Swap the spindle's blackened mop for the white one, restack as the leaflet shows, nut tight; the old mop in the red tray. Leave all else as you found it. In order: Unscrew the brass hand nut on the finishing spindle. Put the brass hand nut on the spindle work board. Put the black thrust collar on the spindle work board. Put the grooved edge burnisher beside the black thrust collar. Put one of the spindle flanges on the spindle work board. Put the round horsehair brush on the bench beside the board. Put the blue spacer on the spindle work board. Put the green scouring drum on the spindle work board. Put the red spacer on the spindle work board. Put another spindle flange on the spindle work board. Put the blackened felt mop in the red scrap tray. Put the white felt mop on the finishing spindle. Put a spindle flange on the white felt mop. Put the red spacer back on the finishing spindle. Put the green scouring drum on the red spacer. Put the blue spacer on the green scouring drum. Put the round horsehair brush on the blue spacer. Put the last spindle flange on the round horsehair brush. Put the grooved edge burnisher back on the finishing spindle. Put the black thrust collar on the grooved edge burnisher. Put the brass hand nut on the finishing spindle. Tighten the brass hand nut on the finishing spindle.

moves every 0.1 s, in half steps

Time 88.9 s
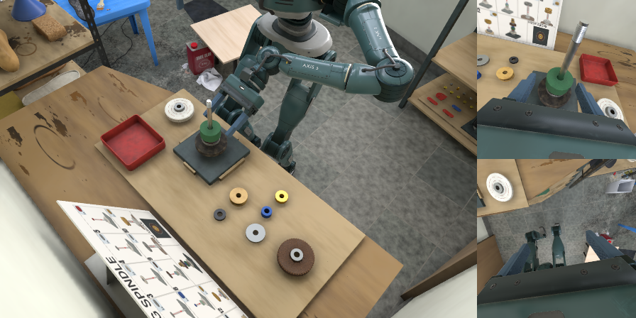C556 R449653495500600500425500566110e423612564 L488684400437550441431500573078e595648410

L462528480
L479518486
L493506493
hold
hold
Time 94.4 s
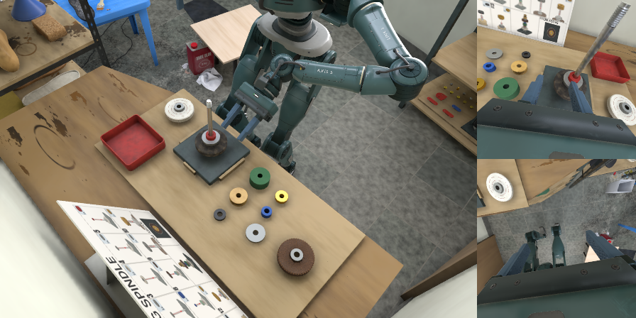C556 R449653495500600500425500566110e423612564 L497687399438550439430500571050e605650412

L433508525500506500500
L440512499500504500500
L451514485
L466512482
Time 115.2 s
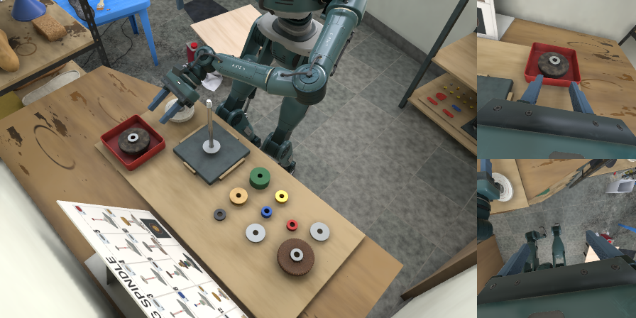C556 R449653495500600500425500566110e423612564 L447697422432550446437500578052e550662419

L578508581500514498500
L567506568500514500500
L553506552500510500500
L529504531500506500500
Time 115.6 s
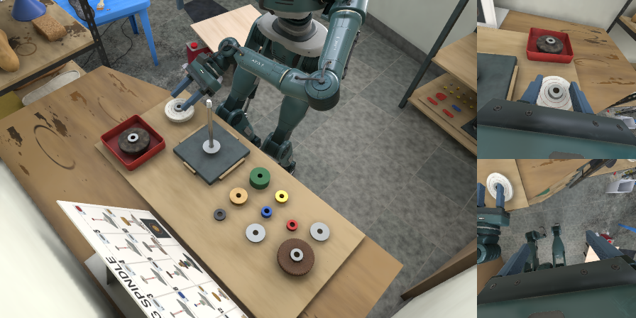C556 R449653495500600500425500566110e423612564 L459698435428550451444500583052e558665416

L509502513
L502502502
hold
L500502498500500500487
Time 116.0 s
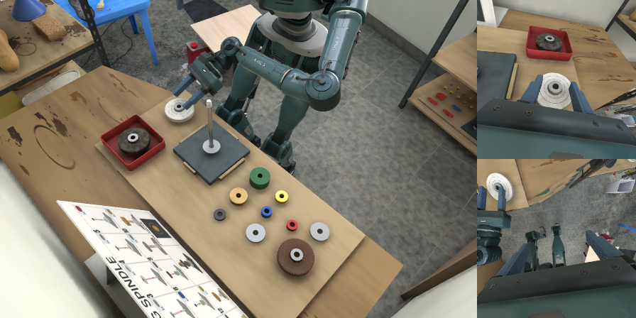C556 R449653495500600500425500566110e423612564 L460698436428550452445500583052e559665416

L494508497
L490516497
L490522497
L490522495
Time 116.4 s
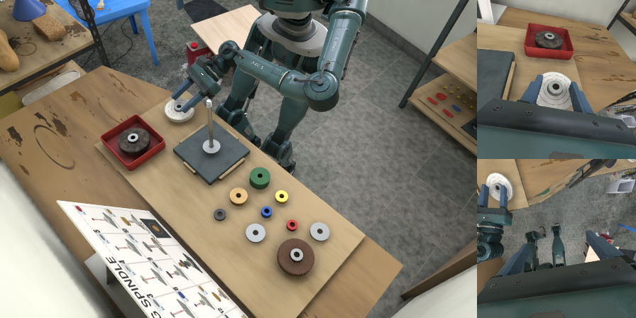C556 R449653495500600500425500566110e423612564 L458701436428550452445500583052e558666417

L492514497
hold
hold
L500500500500500500487
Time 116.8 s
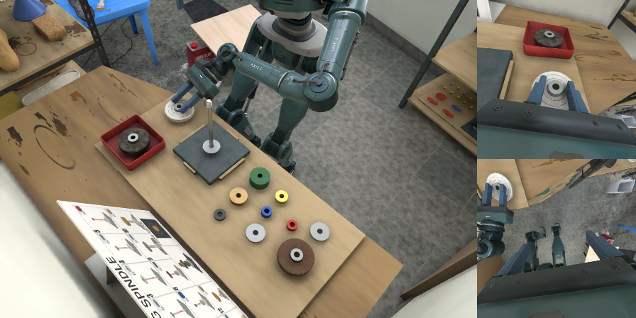C556 R449653495500600500425500566110e423612564 L457703435428550452445500583035e558667417

hold
hold
hold
L500498500
L502482498
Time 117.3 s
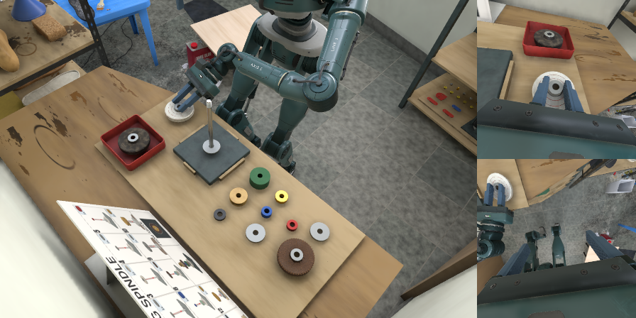C556 R449653495500600500425500566110e423612564 L457703435428550452445500583028e558667417

L503458494
L510430485500498500500
L519412474500494500500
L524404464500490500500
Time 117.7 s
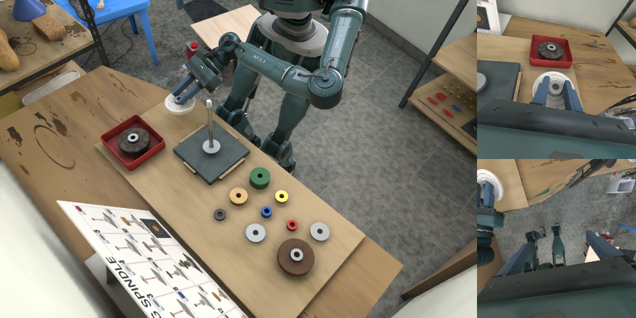C556 R449653495500600500425500566110e423612564 L460690432429550451443500582027e560660414

L526404461500490500500
L526406461500490500500
L526406461500492500500
L526406461500492500500
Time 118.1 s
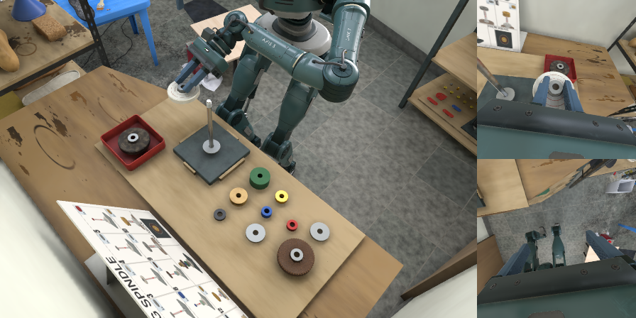C556 R449653495500600500425500566110e423612564 L466670424432550446438500578027e565649411

L529404459500490500500
L529408457500490500500e527446491
L531410453500490500500
L539426442500492500500
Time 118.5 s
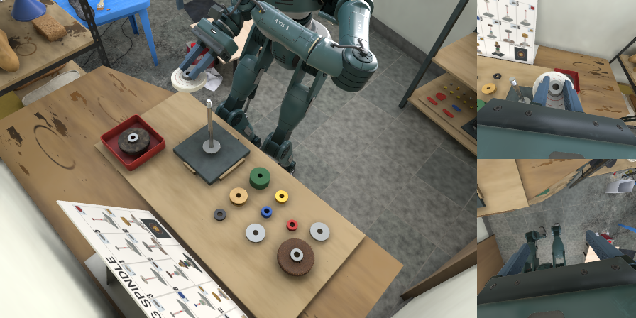C556 R449653495500600500425500566110e423612564 L472650415436550442433500574027e571638409

L548450433
L550476429
L545494435
L531514455
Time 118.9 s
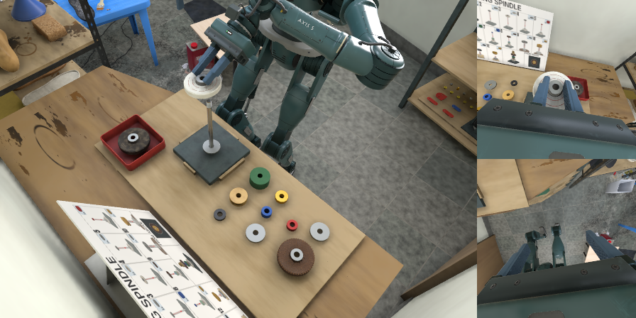C556 R449653495500600500425500566110e423612564 L482643401437550441432500573027e585637408

L517528476
L505526492
hold
hold
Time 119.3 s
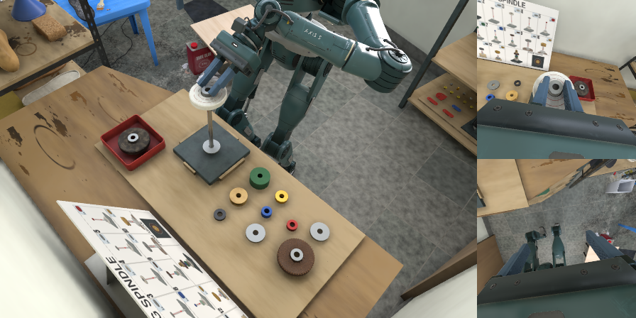C556 R449653495500600500425500566110e423612564 L484647398437550441432500573027e589639408

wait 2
L502500500
L502502502
L502506502
L500510500
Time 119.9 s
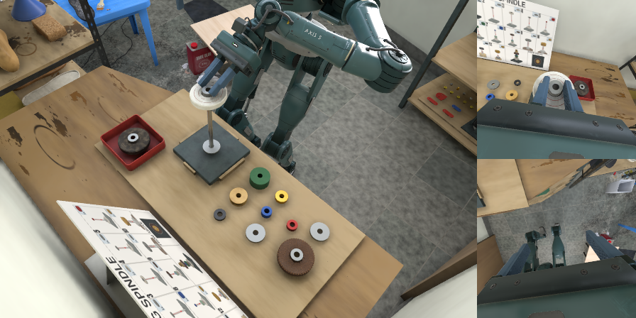C556 R449653495500600500425500566110e423612564 L484648398437550441431500573027e589639408

L500512500
L500512500
L500510500
L500508500
